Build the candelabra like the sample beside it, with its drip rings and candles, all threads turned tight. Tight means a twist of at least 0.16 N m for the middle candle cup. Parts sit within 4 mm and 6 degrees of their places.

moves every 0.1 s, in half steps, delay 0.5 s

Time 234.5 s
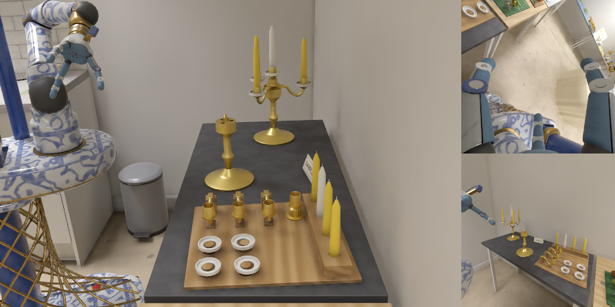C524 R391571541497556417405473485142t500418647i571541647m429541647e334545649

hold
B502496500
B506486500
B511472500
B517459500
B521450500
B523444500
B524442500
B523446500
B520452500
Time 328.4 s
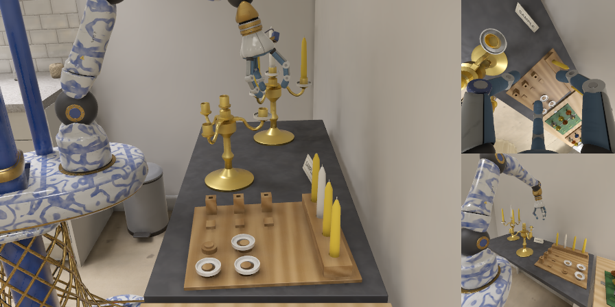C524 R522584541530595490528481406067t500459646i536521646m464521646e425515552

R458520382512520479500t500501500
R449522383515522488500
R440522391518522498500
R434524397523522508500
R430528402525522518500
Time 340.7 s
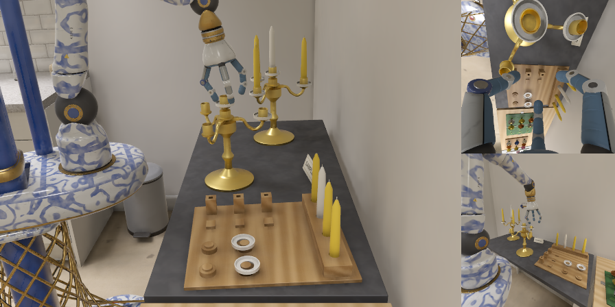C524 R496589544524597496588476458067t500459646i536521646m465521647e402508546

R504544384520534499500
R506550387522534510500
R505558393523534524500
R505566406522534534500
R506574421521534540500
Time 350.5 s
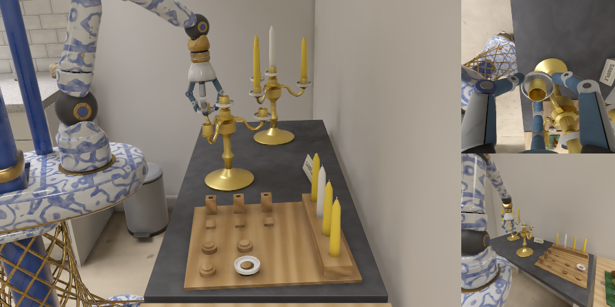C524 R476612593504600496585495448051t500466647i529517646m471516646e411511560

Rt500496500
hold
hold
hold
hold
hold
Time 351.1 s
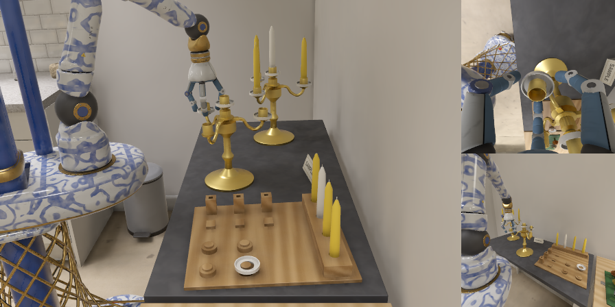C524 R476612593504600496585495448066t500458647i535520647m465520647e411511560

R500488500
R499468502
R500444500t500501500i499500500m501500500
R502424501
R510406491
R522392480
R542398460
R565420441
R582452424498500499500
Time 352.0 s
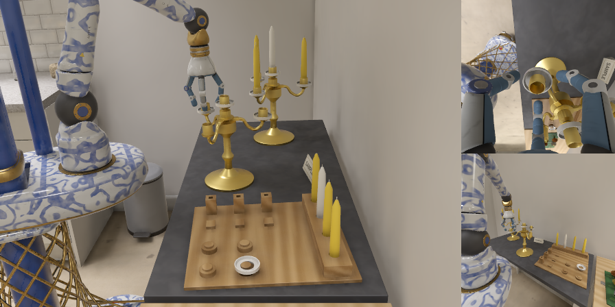C524 R476605593504600496585495448068t500458647i536521647m464521647e409510558

R589482416497498497500
R591506410495494490500
R590524412494490481500
R586534412490486471500
R579542412487480461500
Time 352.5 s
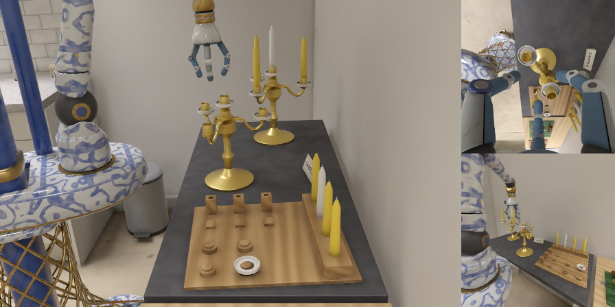C524 R484581586504600497585495448067t500459647i536521647m464521647e408510555

R574548410482476455500
R565552405479474452500
R556554401478474456500
R544556397477474464500
R533560393480474473500
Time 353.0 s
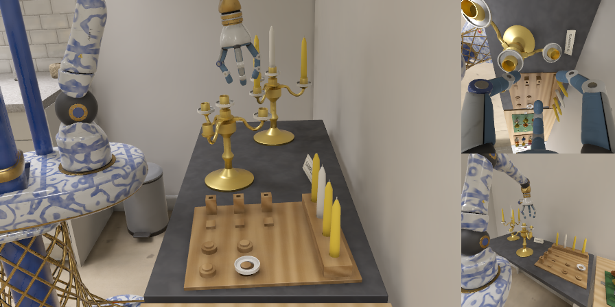C524 R507582563516598493587482454066t500459647i536521647m464521647e417512555

R521562392480474484500
R508562386483476494500
R497562386485476505500
R486562388487478517500
R476560391492476527500
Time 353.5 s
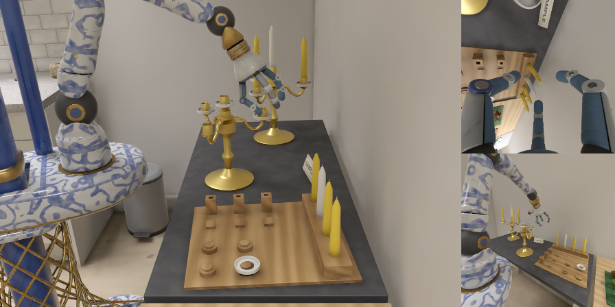C524 R525595538552584484581445479066t500459647i536521647m465521647e417512550

R467558392497476537500
R463556393500476545500
R460556396503476550500
R458556395505476551500
R456558394506478547500
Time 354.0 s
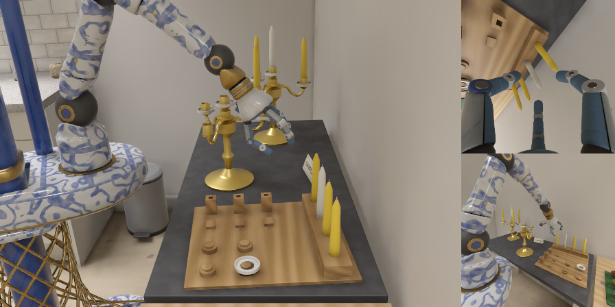C524 R527611508556581484582443505066t500459647i536521647m465521647e426516536

R455558396507484539500
R454560400504490529500
R454564400504494518500
R463564416501496509500
R473564441
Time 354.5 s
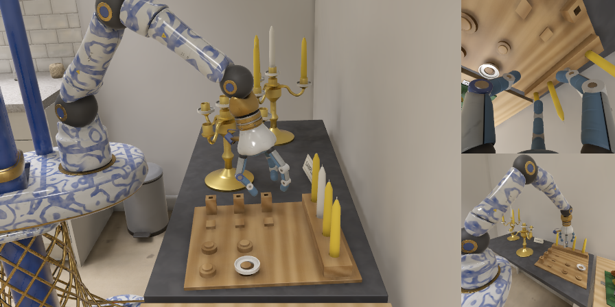C524 R516627481523597494595479525066t500459647i536521647m465521647e436528515

R485548471
R495524490
hold
hold
R500498500
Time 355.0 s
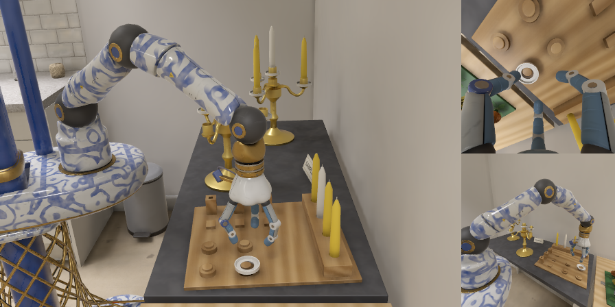C524 R504643455500600500594500534066t500459647i536521647m465521647e444547498

hold
hold
hold
R496514500501500498500t500503500i498498500m503498500
R493528502501500496500t500506499i493496499m507495499
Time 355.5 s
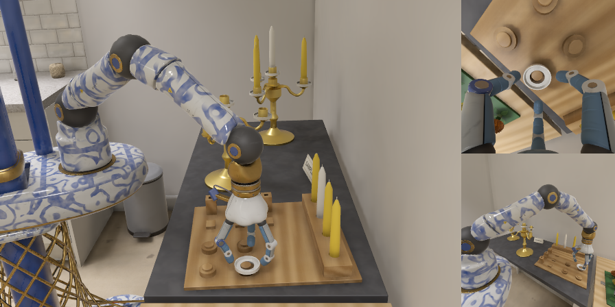C524 R502649451500600500594500534066t500459647i536521647m465521647e444550496

R493534502t500505500i496497500m504497500
R497530501t500505500i496498500m504497500
R500520500t500504500i497498500m504498500
Rt500505500i496498500
Rt500501500i500500501m501500500
Rt500504499i495497499m505497499
Rt500508497i489493496m511493496
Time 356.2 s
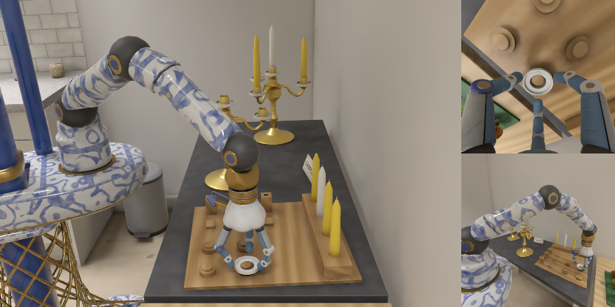C524 R501654452502600500594498534056t500464646i531518646m469518646e444551495

Rt500511496i485491494m514491494
Ri486492495m514491495
hold
Rt500511497i487493496m513492496
hold
R499494502
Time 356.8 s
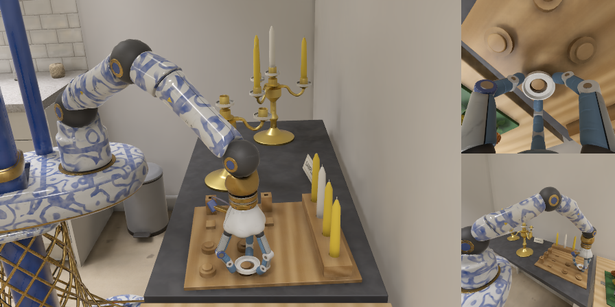C524 R501656452502600500594498534051t500467646i530517647m471517647e444553494

R499474502
R497450508
R490426528e473446520
R482410555502502501500
R476404576502510501500
R474408588502522501500
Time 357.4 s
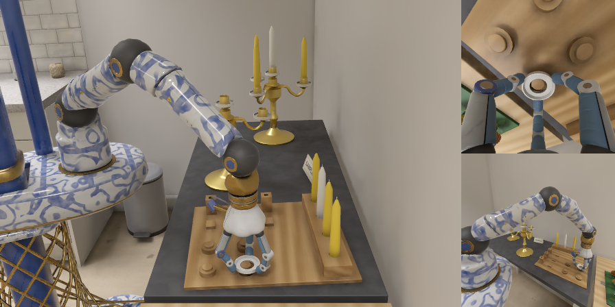C524 R501656452502600500594498534050t500467646i529517646m471517646e444552494

R471412596501538503500
R470418598503550503500
R470422604503560503500
R469424606503562503500
R471428609503564503500
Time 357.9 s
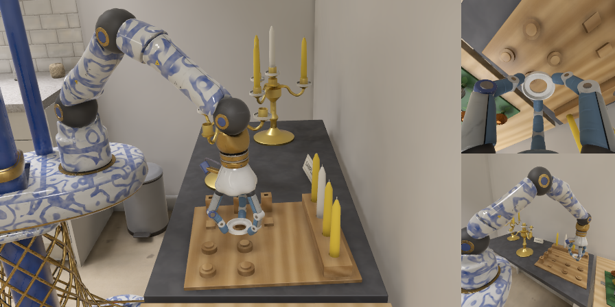C524 R497635464502600500596498529050t500467646i529517646m471517646e437537502

R472434611505564504500m513491495
R474442616505564504500
R475446621503562503500
R476452621503554503500
R478458624503544503500
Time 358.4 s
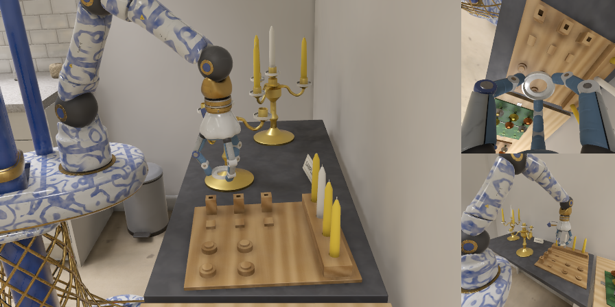C524 R490615490502600501598498482050t500467646i529517646m471517646e425519523

R479468627503528503500
R482482619501514503500
R486506591
R490530556
R495528524
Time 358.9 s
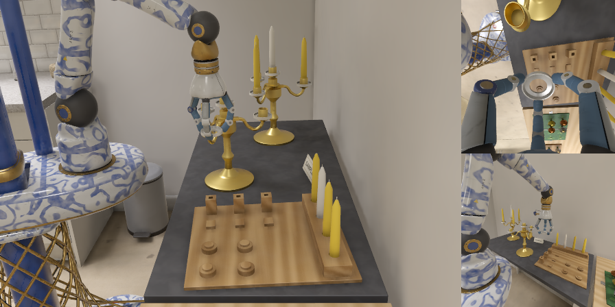C524 R483601521501600503576501435050t500467646i529517646m471517646e411510539

hold
R499500502
hold
hold
hold
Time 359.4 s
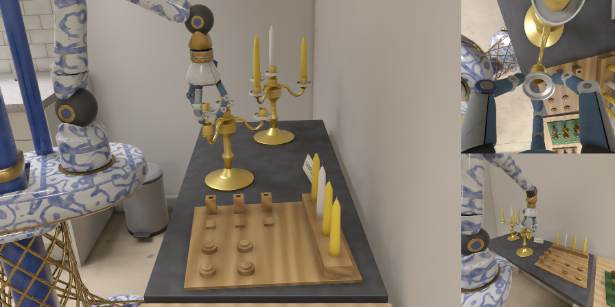C524 R479601544500600503569503428050t500467646i529517646m471517646e403508545

hold
R502500501501500498500
R502504501499500497500
R502506501
R502506501499500497500
R502506501
R500508500
R500510500
R500512500
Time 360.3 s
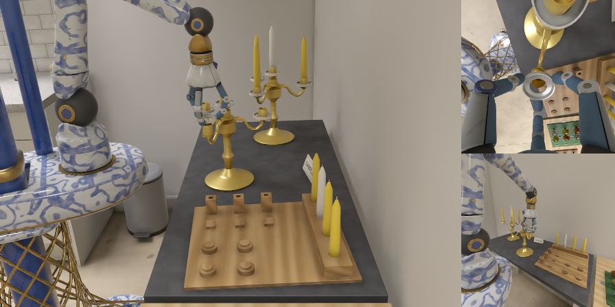C524 R479602544501600504570502428050t500467646i529517646m471517646e404508545

R500512500
R500510500
R502514501
R500500500
hold
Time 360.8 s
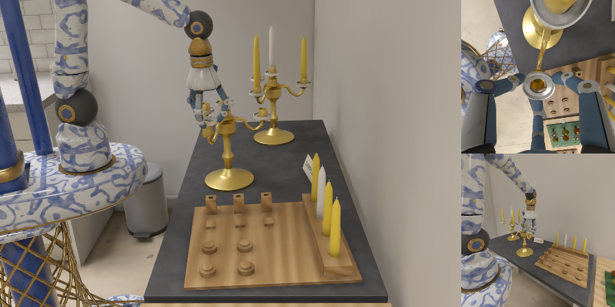C524 R480604544502600503569501428050t500467646i529517646m471517646e404509545

hold
hold
hold
hold
R500488500m512490496
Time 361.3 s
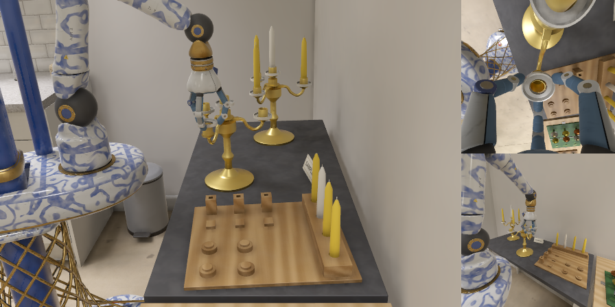C524 R480605544502600503569501428050t500467646i529517646m472517645e405509545

R500478500
R500482500
hold
R501500498
hold
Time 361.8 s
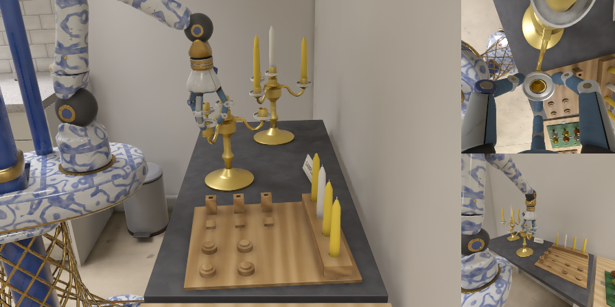C524 R480605544502600503570501428050t500467646i529517646m471517646e405509545

hold
hold
Rm514492496
hold
hold
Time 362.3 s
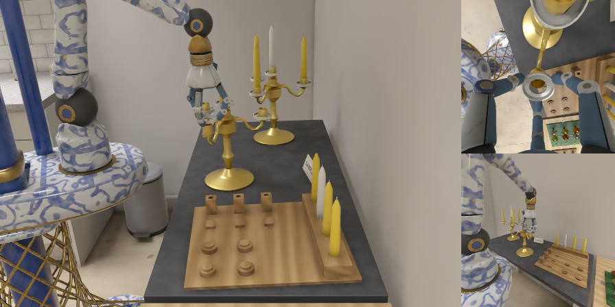C524 R480602544502600503570501428050t500467646i528517646m470516646e403508545

R500502500
R497504501503500497500
R497508501
R498508499
R502510501501500498500
R502512501
R500512500
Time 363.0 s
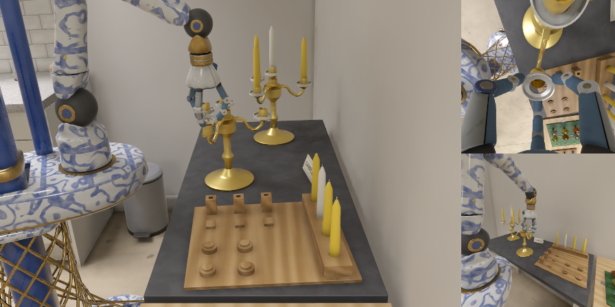C524 R480603544502600503570501428050t500467646i528517646m471516646e403508545

R500512500
R500510500
R500510500i489492496
R500510500
R502512501
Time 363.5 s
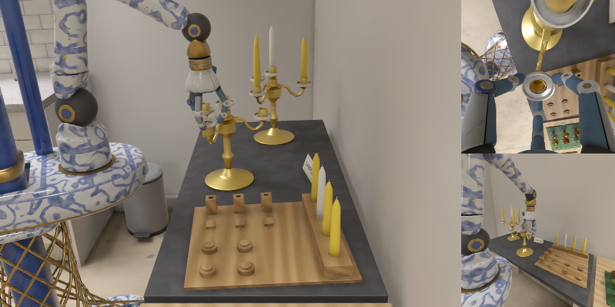C524 R480605544504600505569501428050t500467646i528517646m471516646e403508545

R501512503
R501512503
R499510502
R499510502
R502508501
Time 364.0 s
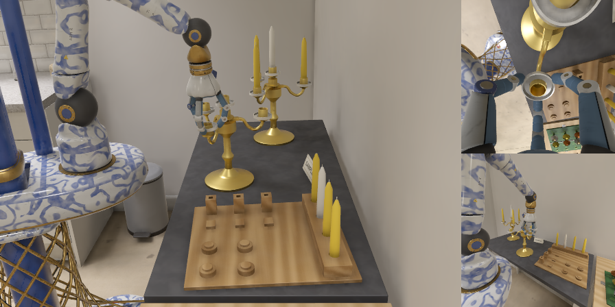C524 R480608544504600505569501428050t500467646i528516646m471516646e405509544

R502506501
hold
hold
hold
Rt500505499i494496498m507495498
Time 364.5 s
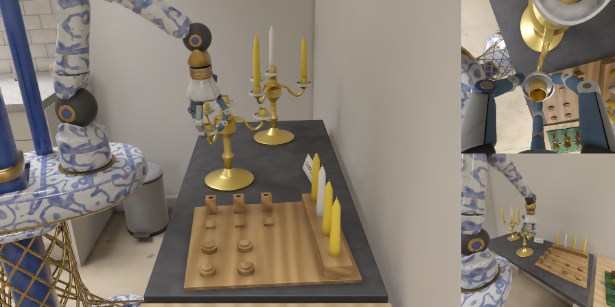C524 R480611544504600505569501428050t500467646i528516646m471516646e406509544

Rt500501500i499500500m501500500
Rt500499500i501500500m499500500
Rt500498500i502501500m499501500
Rt500498500i502501500m498501500
Rt500497500i503501500m498501500
Rt500494500i505503500m494504500
Ri505503500m495503500
Rt500496500m497502500
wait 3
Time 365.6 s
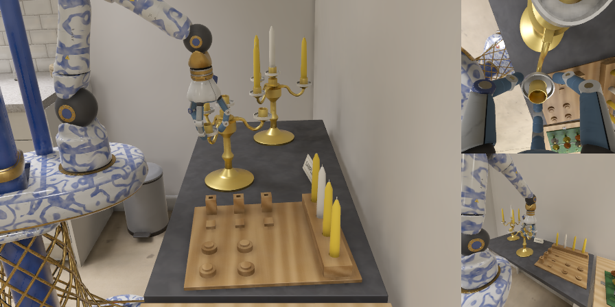C524 R480612545504600505569501428056t500464647i531518646m468518647e407509544

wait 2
R500488500
R498470499
R501452498
R503442497
R527442491500500496500t500506500i496497500m505497500
R561452478497500486500t500511500i491495500m509495500
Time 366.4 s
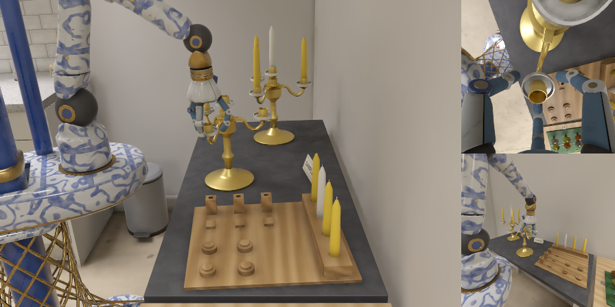C524 R480612545504600505569501428067t500458647i536521646m464521647e407509544

R590470469491498471500t500504500i496497500m505497499
R600494465486498457500t500501500i500500501m501499500
R603508463485498450500t500503500i498499500m503498500
R608516461486496452500t500505499i496498499m505498499
R610518457488496464500t500509498i490494497m510495497
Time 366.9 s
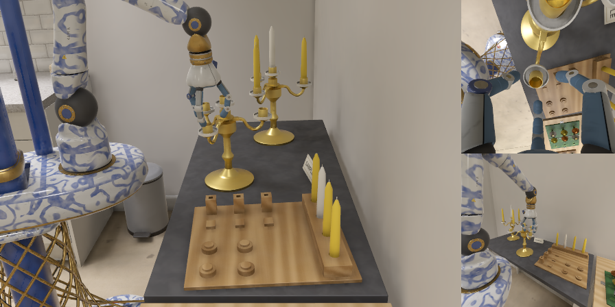C524 R482600544506600505570500428066t500459647i535520646m464520647e403508545

R612520452491496479500t500501500i497499500m502499500
R610520449494496493500t500503500i497498500m503498500
R612522445496496505500t500497501i503501502m497502502
R608524444498498510500i502501501
R604530444499498508500
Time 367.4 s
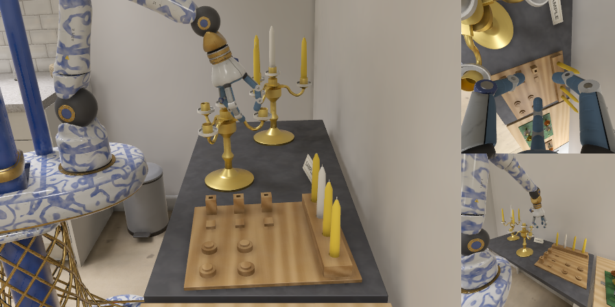C524 R508598534538592495566470431050t500468647i529517646m472516647e409510543

R587538455499498504500
R555546471
R525538486
R508520495
hold
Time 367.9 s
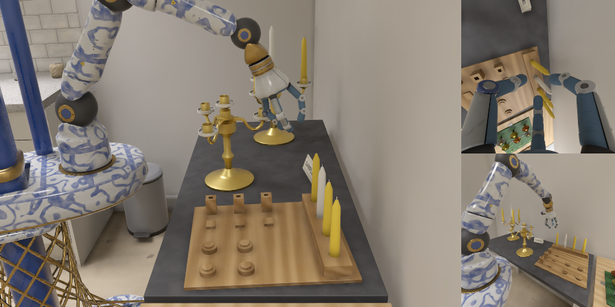C524 R536603521541591492567464435044t500470646i526515646m475515646e434520537

R500500500
hold
hold
hold
hold
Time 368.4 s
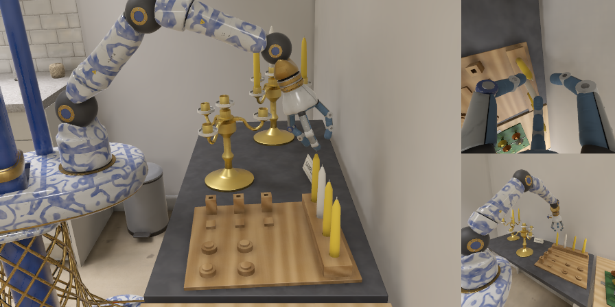C524 R549611514539592492568465435046t500469646i527515647m474515647e448531532

R498530499t500504500i496498500m504497500
R498562499501500498500
R500590500t500504500i496498500m505497500
R499596502501500498500t500504500i496497500m505497500e524528487
R499588502501500498500t500504500i496497500m505497500
R500566500t500504500i496497500m505497500
R499536502t500504500i495498500m505497500
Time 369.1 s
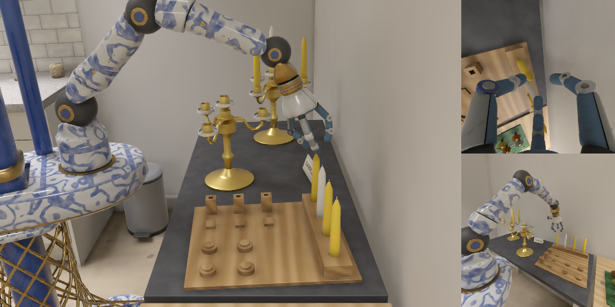C524 R549615514540591492568465435043t500471646i526515647m475515647e448532532

Rt500504500i495498500m505497500
R500500500t500504500i495498500m505497500
Rt500504500i496497500m505497500
Rt500504501i496497500m505497500
Rt500502500i495497500m501499499
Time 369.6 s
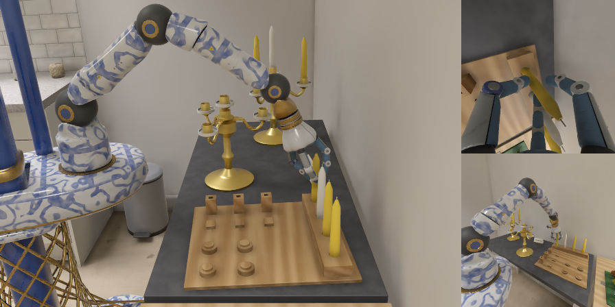C524 R549636514541591492567464435028t500477646i520511647m482510647e454538530

Rt500503499i495497498m505497497
Rt500509495i488493493m513492492
Rt500514493i483490489m520489488
Rt500511494i487492491m516491491
R500494500i487493492
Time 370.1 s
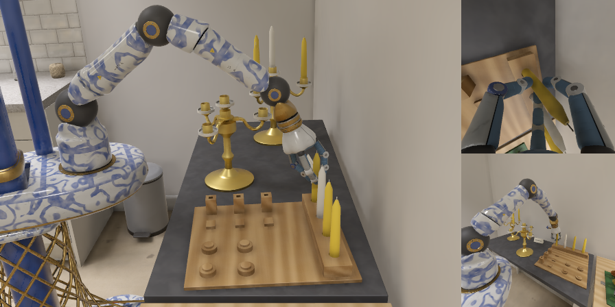C524 R550637514541591492567464435017t500482647i515508647m487507648e454539530

R500480500m514492492
R500460500
R500446500
R500436500t500511495i486493492m515491491
R496416505t500513494i484492490m517489489
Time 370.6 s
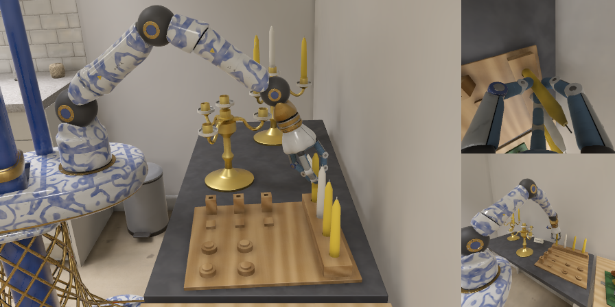C524 R549637514541591492567464435014t500483646i513507646m489507646e454539530

R491400514t500514493i483491489m518488488
R482396532t500515493i482490489m519488487
R474402548
R463414565i483491490
R456424578
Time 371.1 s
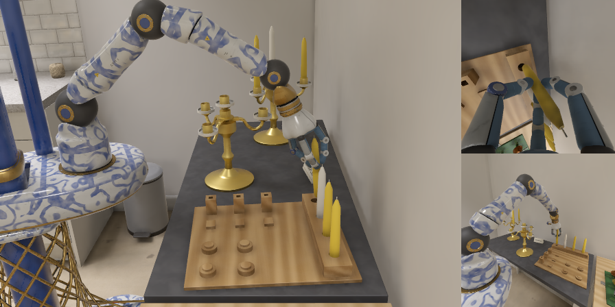C524 R549625514541591492567464435014t500482646i513507646m489507646e451535531

R452434585499494504500
R450438588500484506500
R452440591500470511500
R453442592500458513500
R456442595500456513500
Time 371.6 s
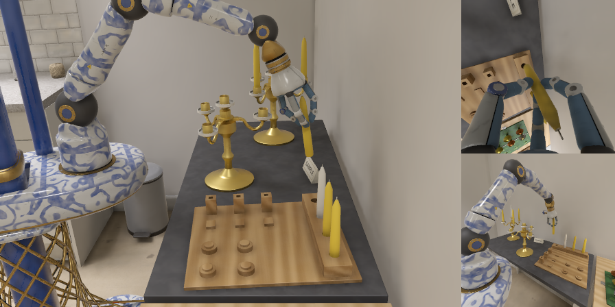C524 R543600526541591493567464435013t500482646i512507645m489506646e439524537

R456444597500462511500
R456452595502476507500
R460462592
R471496568
R482524538
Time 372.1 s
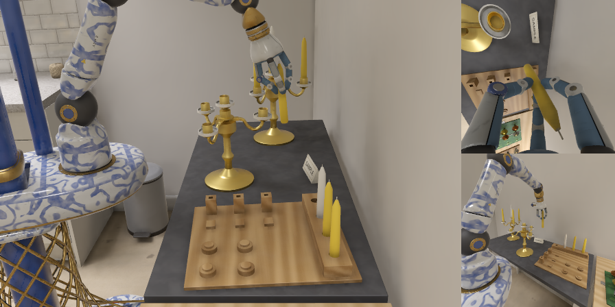C524 R530584549536593501582468453013t500482646i512507645m489506646e427516544

R493526514
R498510506
Rt500516492m519487487
hold
hold
